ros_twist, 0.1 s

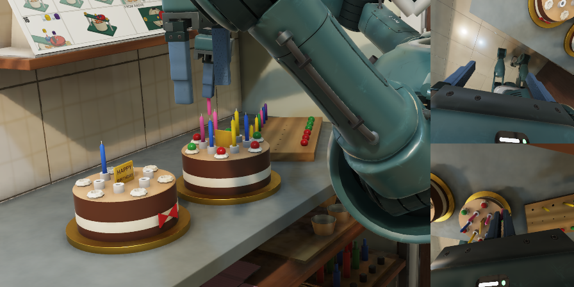R 517 -310 180, 14 2 -99, 16 -99 0, 7. L 307 173 288, 0 0 -100, 0 -100 0, 110. Base. Camera -16 891 427, 39 -88 -27, -92 -38 -6

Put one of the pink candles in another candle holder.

right_twist: {linear: {x: 0.052, y: 0.230, z: -0.013}, angular: {x: 0.00, y: 0.00, z: 0.00}}
right_gripper: {position: 0.004}
left_twist: {linear: {x: 0.000, y: 0.000, z: 0.000}, angular: {x: 0.00, y: 0.00, z: 0.00}}
left_gripper: {position: 0.110}
cmd_vel: {linear: {x: 0.000, y: 0.000}, angular: {z: 0.00}}
